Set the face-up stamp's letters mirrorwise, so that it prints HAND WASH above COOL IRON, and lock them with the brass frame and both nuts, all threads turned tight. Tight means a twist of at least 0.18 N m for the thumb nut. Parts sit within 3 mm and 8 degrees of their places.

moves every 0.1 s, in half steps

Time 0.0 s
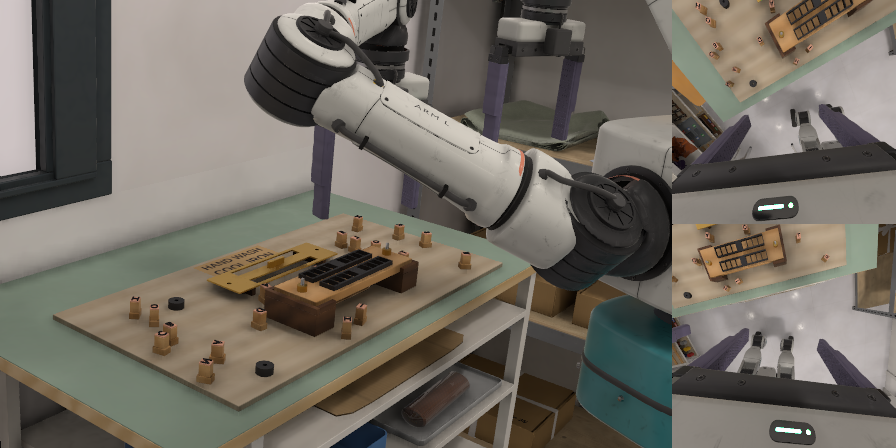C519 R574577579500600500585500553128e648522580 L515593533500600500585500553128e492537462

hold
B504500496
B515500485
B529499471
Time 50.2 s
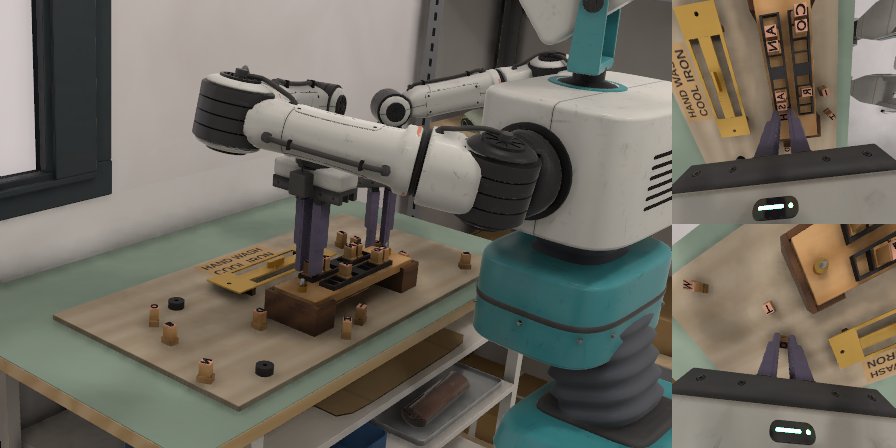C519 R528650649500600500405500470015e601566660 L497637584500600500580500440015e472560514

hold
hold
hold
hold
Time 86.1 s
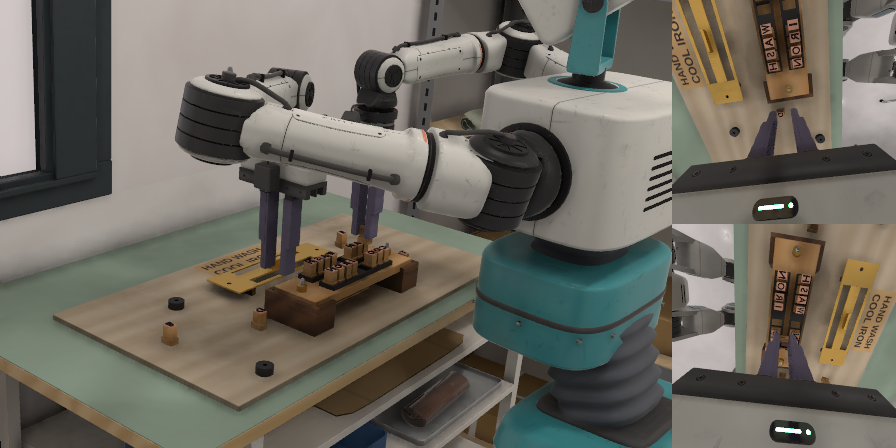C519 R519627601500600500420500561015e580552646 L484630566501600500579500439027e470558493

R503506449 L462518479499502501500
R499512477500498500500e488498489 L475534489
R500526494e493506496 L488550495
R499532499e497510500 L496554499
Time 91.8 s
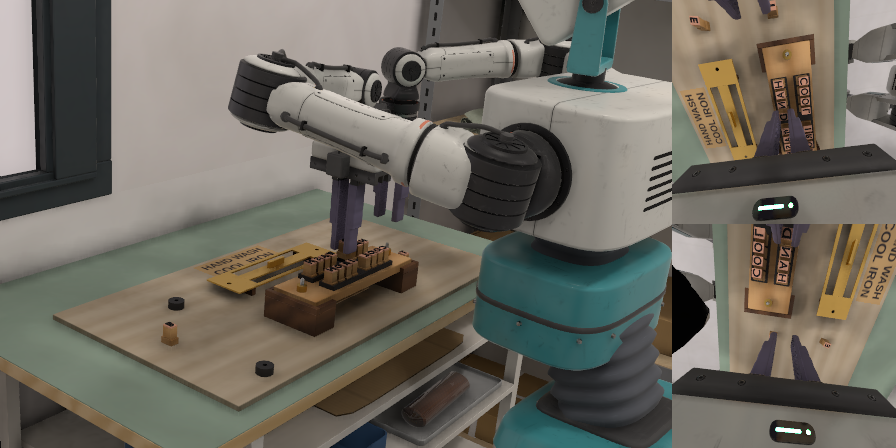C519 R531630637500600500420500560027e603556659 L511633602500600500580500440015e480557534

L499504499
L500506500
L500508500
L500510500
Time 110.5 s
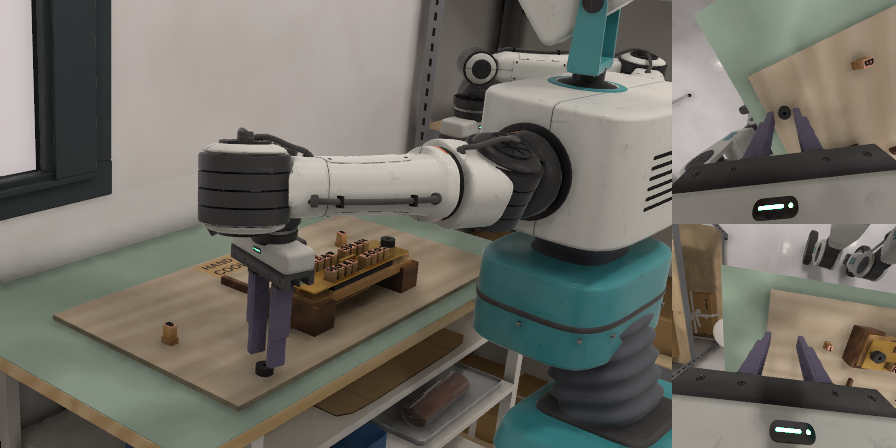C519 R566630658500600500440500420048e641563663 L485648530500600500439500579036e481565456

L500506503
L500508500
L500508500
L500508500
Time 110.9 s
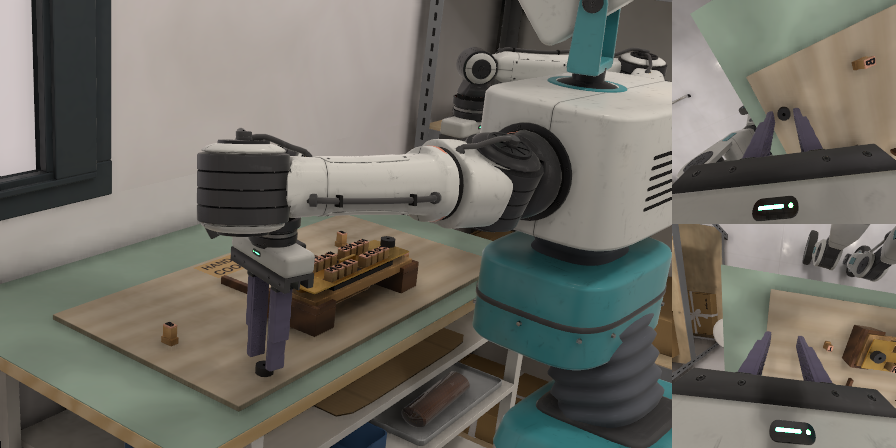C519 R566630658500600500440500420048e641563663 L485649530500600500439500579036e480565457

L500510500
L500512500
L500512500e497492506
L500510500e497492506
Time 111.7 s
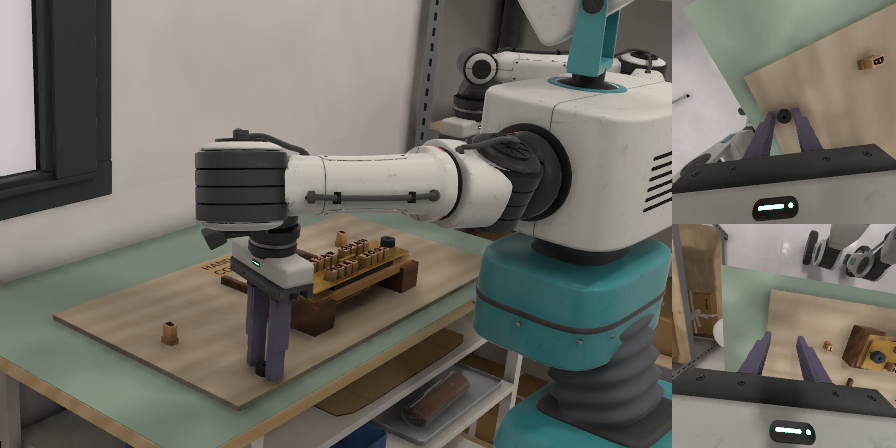C519 R566630658500600500440500420048e641563663 L485652530500600500439500579036e480565457

hold
L500500500500500500477
hold
hold
hold
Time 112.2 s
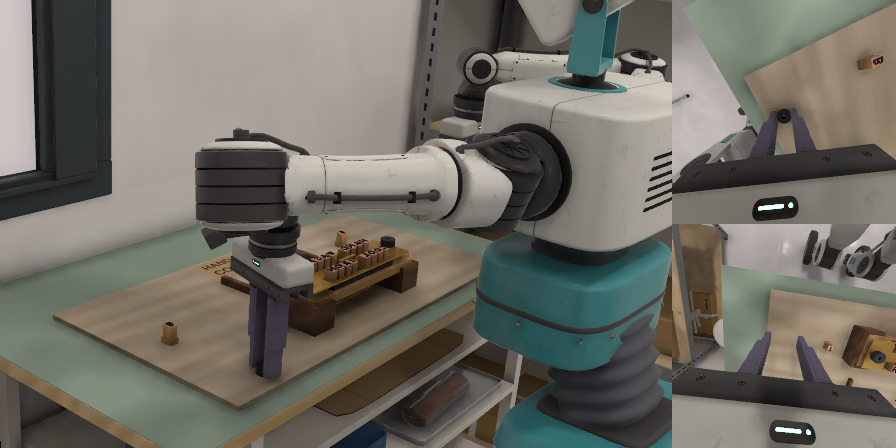C519 R566630658500600500440500420048e641563663 L485652530500600500439500579025e480565457

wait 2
R499496499500498500500 L500496503
R495486493500496500500 L500490506
R484480482500490500488 L504470522500498500500
R468478466500478500500 L510444552500494500500
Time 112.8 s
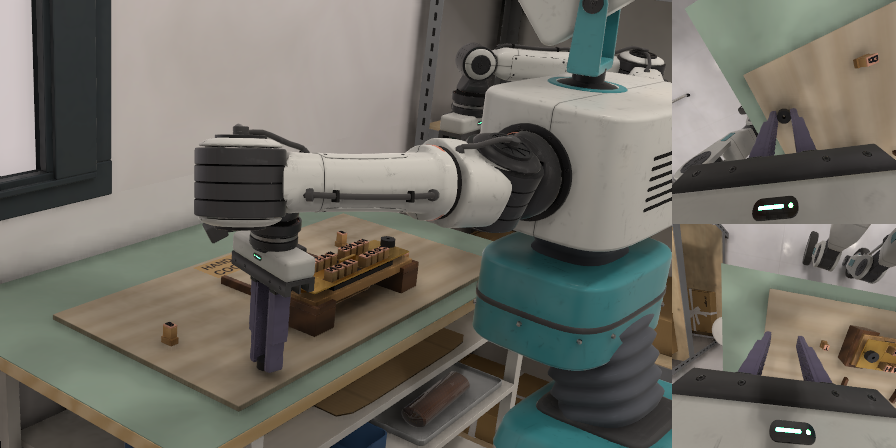C519 R564627656500600500443500418048e639562663 L485649532500600500438499579025e479564459

R452484449500466500500e445484504 L516428584499488499500
R438494431500456500500e425482502 L520424612499486499500
R428500422500450500500e412486499 L523438623500486500500
R425500416497446500500e406492494 L525462619503486500500
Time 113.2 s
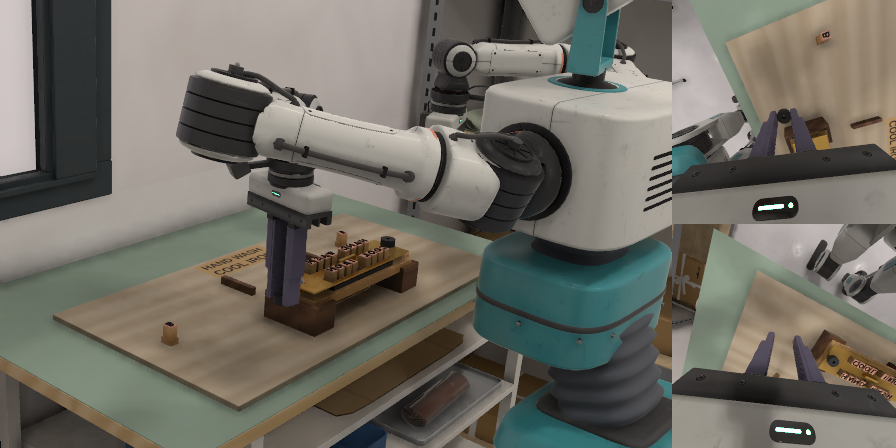C519 R551625643500600501472501404036e623558663 L490634554500600499431501572025e473552484

R425500416497446500500e404492487 L519484595503488500500
R426500417499448501500 L512498562503492500500
R435502428500456503500 L506506532503496500500
R449504443500466500500 L501508511
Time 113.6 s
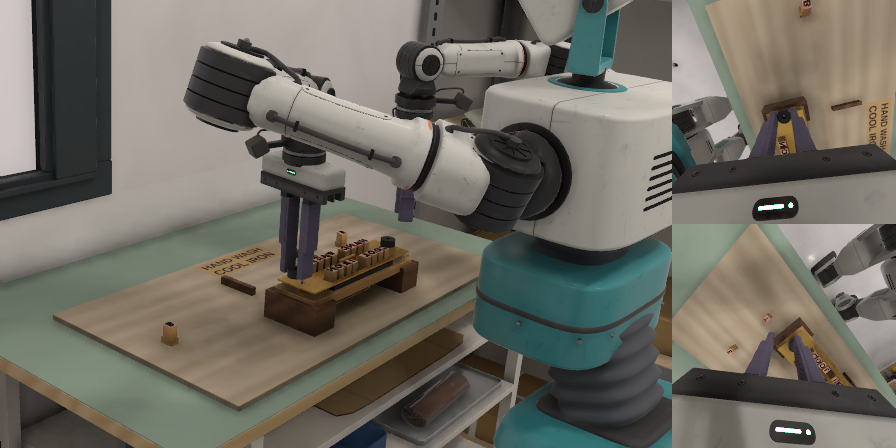C519 R535625625500600500510500401036e602557659 L493632569500600500426500568025e472550499

R466512464500476500500 L499506501
R484526482499486501500 L499506499
R494530495
R499522499
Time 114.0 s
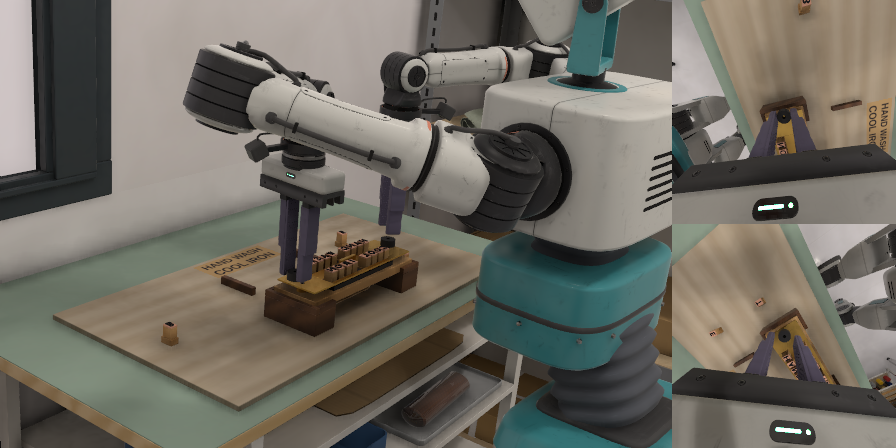C519 R531630620500600500522500403036e595560657 L493633570500600500426500568025e472550499

R500510500 L500500500
hold
hold
R500500500
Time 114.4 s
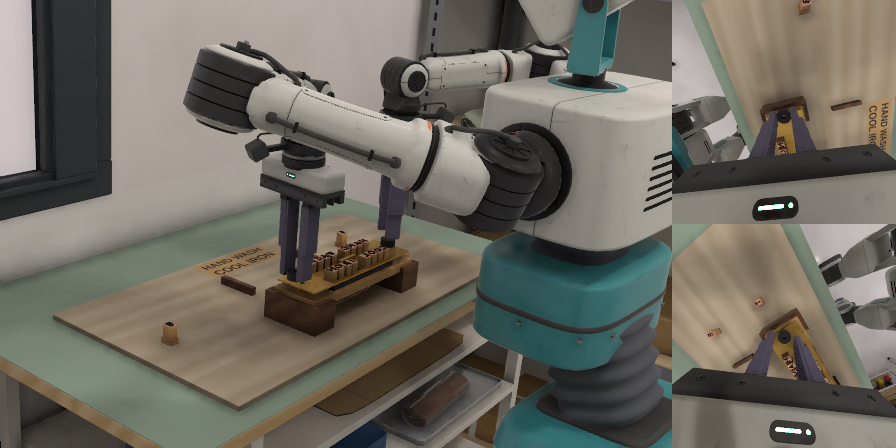C519 R530631620500600500522500402036e596561657 L493633570500600500426500568025e472550499

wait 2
R500502500 L503500503
R500506500 L506500508
R500506500 L511502512
R500506500e499496499 L512502514
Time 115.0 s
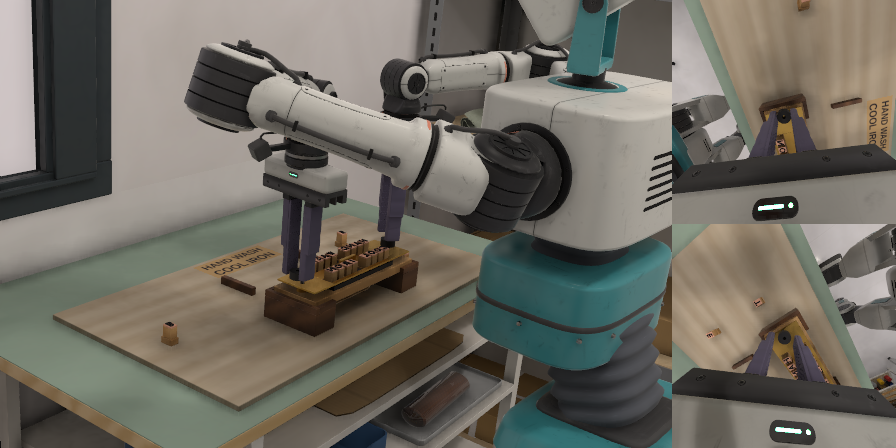C519 R530632620500600500522500402036e596561657 L494634571500600500426500568025e472550501

R501508499 L509500511
R500510500 L505500507
R500512500 L503502503
R500510500 L501504501
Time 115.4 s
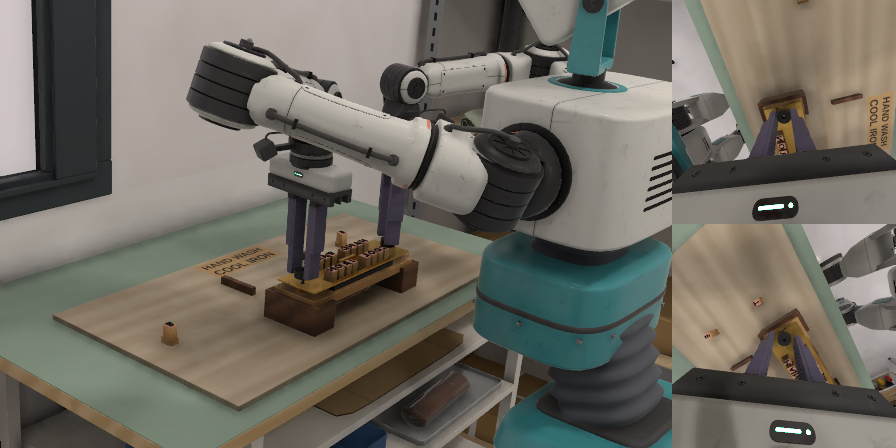C519 R530634620500600500522500402036e595561657 L495634573500600500426500568025e472550503

R500508500 L500506500
R500506500 L500508500
R500504500 L500506500
L500504500
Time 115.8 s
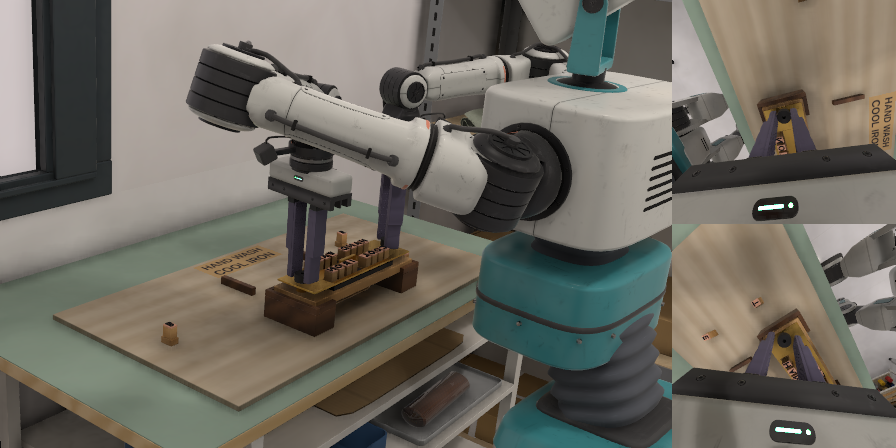C519 R531635620500600500522500402036e595562657 L495635573500600500426500568025e472551503

hold
hold
R500500500500500500477
hold
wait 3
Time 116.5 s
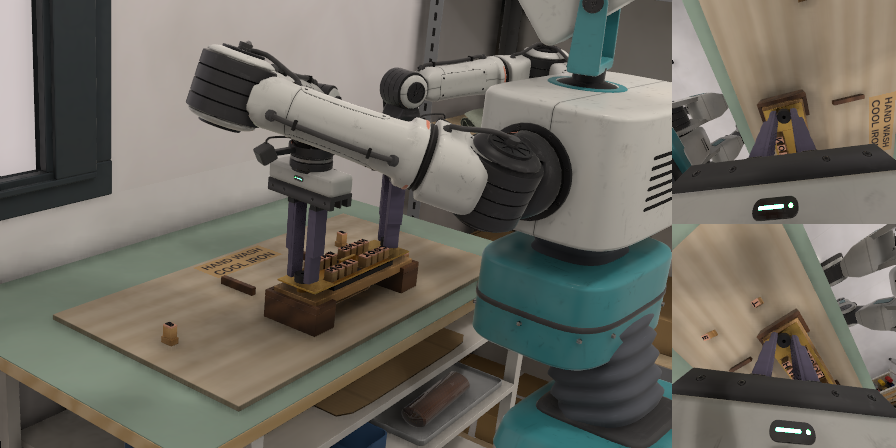C519 R531635619500600500522500402025e595562657 L495635573500600500426500568025e472551503

hold
R500500500500522500500 L500502500500522500500e501496501
R500500500500564500500 L500500500500564500500
R500500500500596500500e499494499 L500500500500596500500
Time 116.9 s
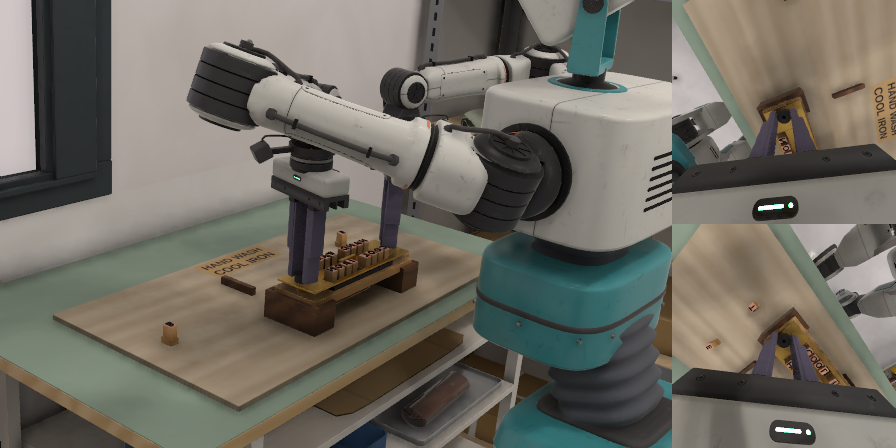C519 R531635620500600500500500400025e595562657 L495635573500600500443500582025e472551503

R500500500500610500500 L500500500500610500500
R500500500500616500500e499490499 L500500500500616500500e499508499
R500500500500618500500 L500500500500618500500
R500500500500618500500 L500500500500618500500
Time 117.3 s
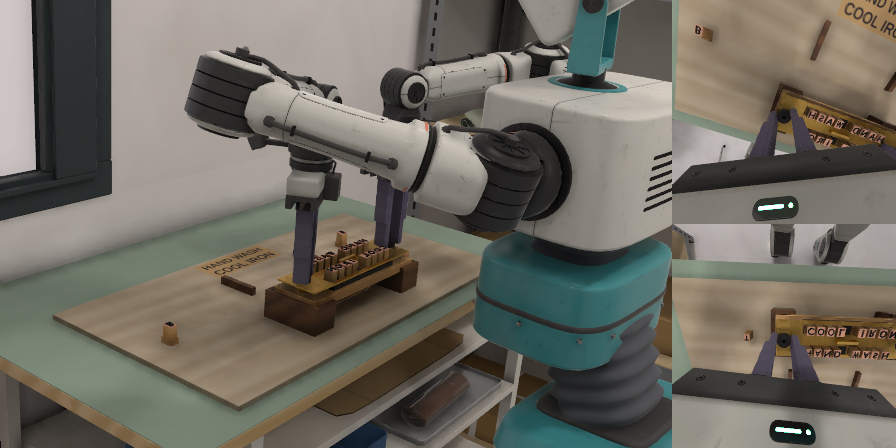C519 R531636620500600500424500435025e595560657 L495635573500600500526500597025e472553503

R500500500500618500500e499490499 L500500500500618500500e499508499
R500500500500618500500 L500500500500618500500
R500500500500618500500 L500500500500618500500
R500500500500618500500e497490497 L500500500500618500500e500506503
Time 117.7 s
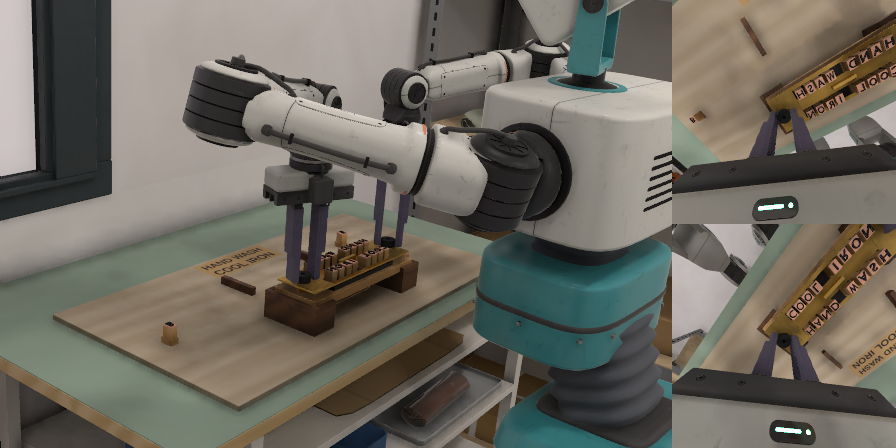C519 R531636620500600500402500519025e595559657 L495635573500600500591500541025e471555503

R500500500500618500500 L500500500500618500500
R500500500500620500500e496490496 L500500500500618500500
R500500500500620500500 L500500500500618500500
R500500500500618500500e500488497 L500500500500618500500e499504499
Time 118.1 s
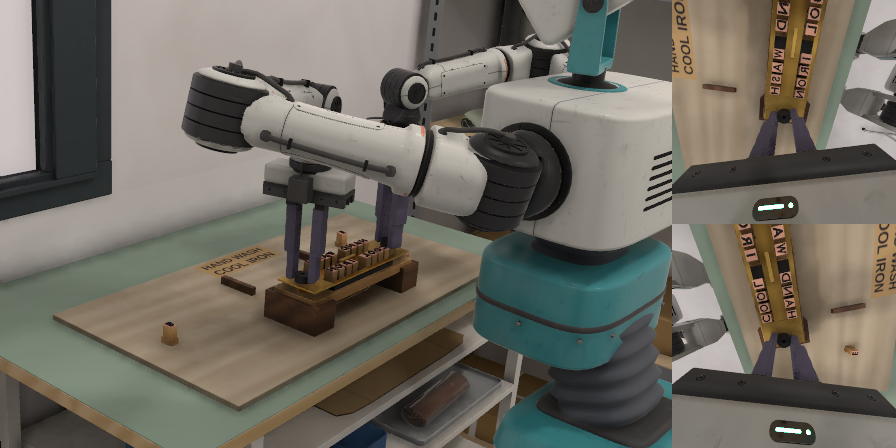C519 R531636620500600500454500589025e595557657 L495635573500600500589500454025e471557503

R499500501500618500500 L500500500500618500500
R499500501500618500500e500488497 L500500500500618500500
R499500501500618500500 L500500500500618500500
R499500501500618500500e500488497 L500500500500618500500e499502499
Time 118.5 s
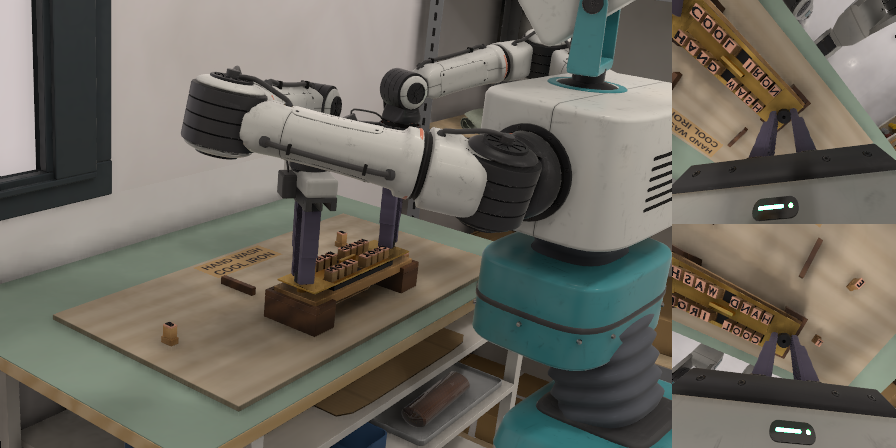C519 R531636620500600500540500591025e595554656 L495635573500600500520500402025e470559503

R499500501500618500500 L500500500500620500500
R500500500500618500500e500486497 L500500500500620500500
R500500500500618500500 L500500500500618500500
R500500500500618500500e501486496 L500500500500618500500e499504501
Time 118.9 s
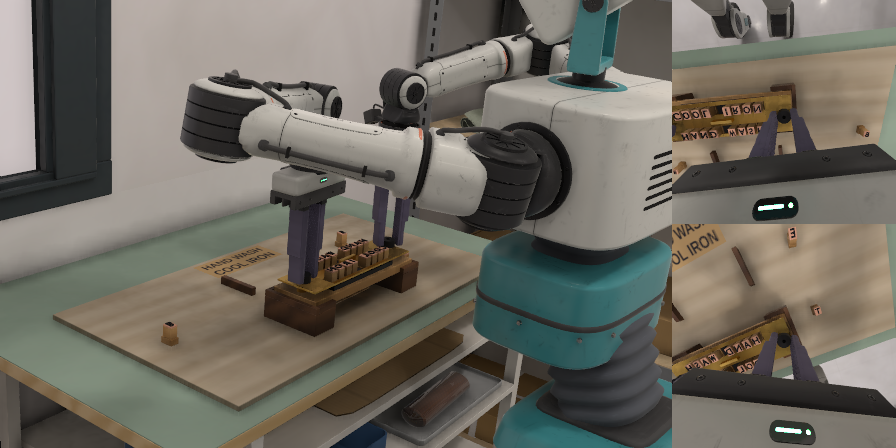C519 R531636620500600500597500526025e595552655 L495635573500600500435500424025e470560503

R500500500500618500500 L500500500500618500500
R500500500500614500500e500484494 L500500500500614500500
R500500500500608500500 L500500500500608500500e500502500
R500500500500580500510 L500500500500580500510
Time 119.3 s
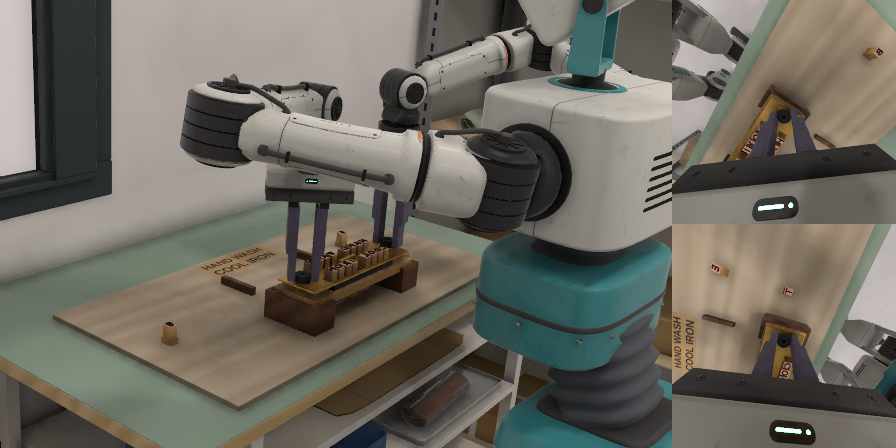C519 R531636620500600500582500443025e594548654 L495635573500600500400500500025e470561503

R500500500500538500507 L500500500500538500508
hold
hold
hold
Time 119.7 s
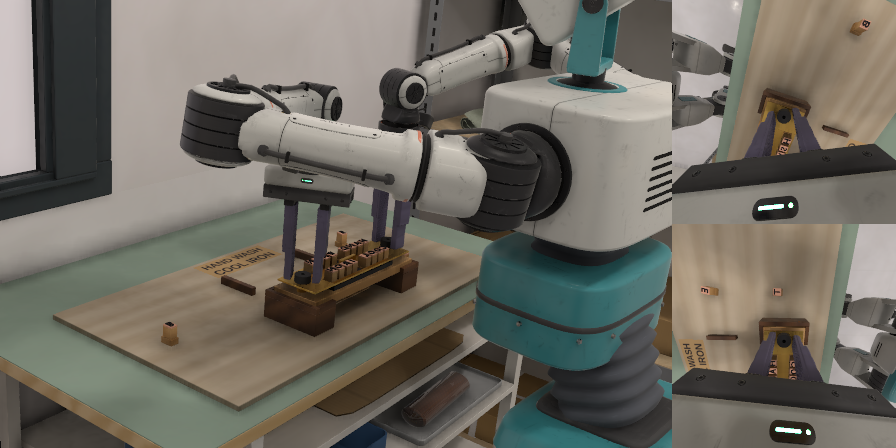C519 R531636620500600500572500430032e594548654 L495635573500600500401500516033e470561502

hold
R500502500500478500500 L500500500500478500500
R500502500500438500500 L500500500500438500500
R500500500500406500500 L500500500500406500500e502494504
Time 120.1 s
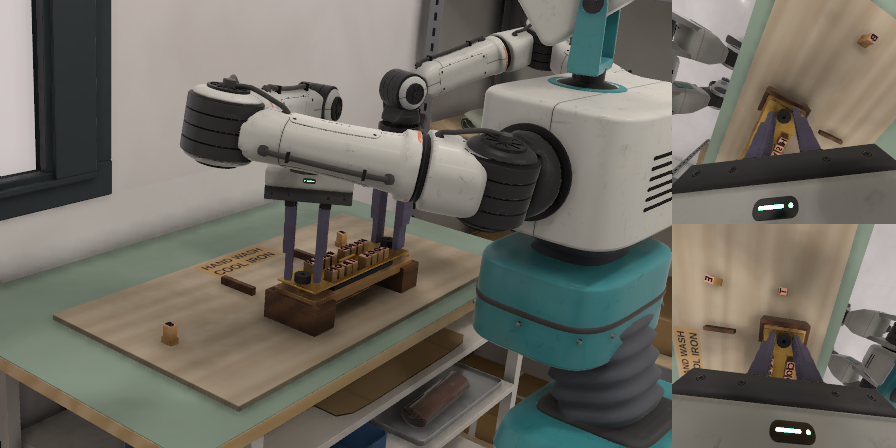C519 R531636620500600500585500448032e594549654 L495635573500600500400500495033e470561502

R500498500500390500500 L500500500500390500500
R501500501500384500500e502510504 L500500500500384500500e501492499
R500500500500382500500 L500502500500382500500
R500500500500382500500 L500500500500382500500
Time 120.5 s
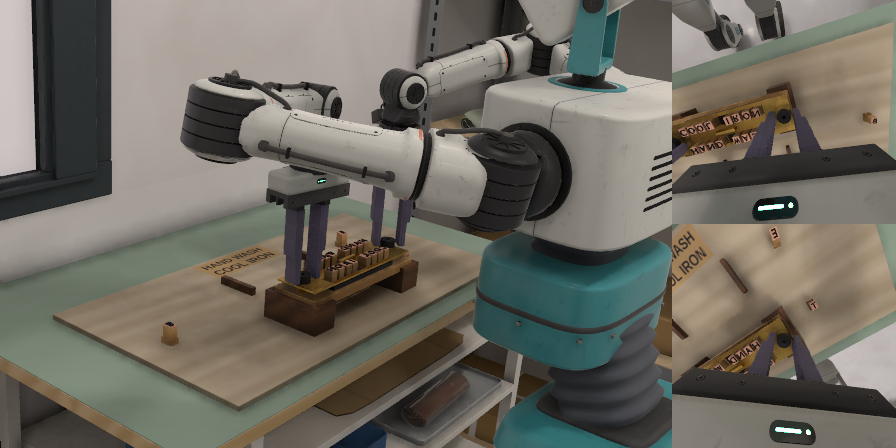C519 R531636620500600500595500531032e595552655 L495636573500600500439500421033e470560503

R500500500500382500500e502512504 L500500500500382500500e501492501
R500500500500382500500 L500500500500382500500
R500500500500382500500e499510501 L500500500500382500500
R500500500500382500500 L500500500500382500500e501492501
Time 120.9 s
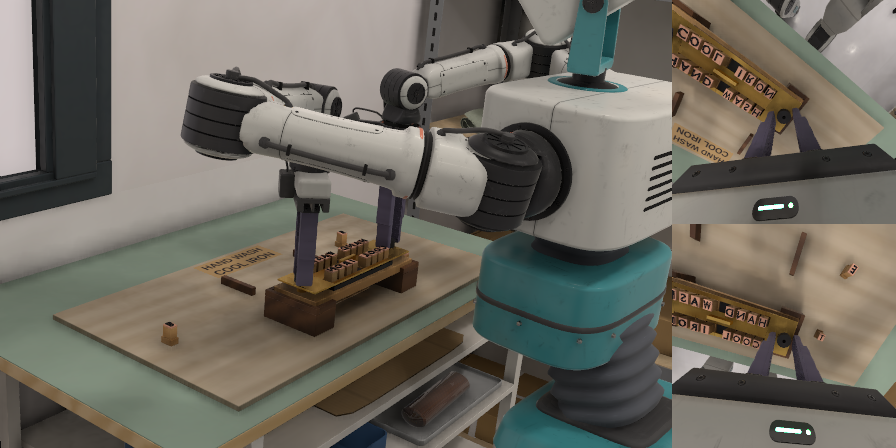C519 R531636620500600500536500593032e595555656 L495636573500600500524500403033e470559503

R500500500500382500500 L500500500500382500500
R500500500500382500500e500510503 L500500500500382500500e503490503
R500500500500382500500 L500500500500382500500
R500500500500382500500e501504501 L501498501500382500500
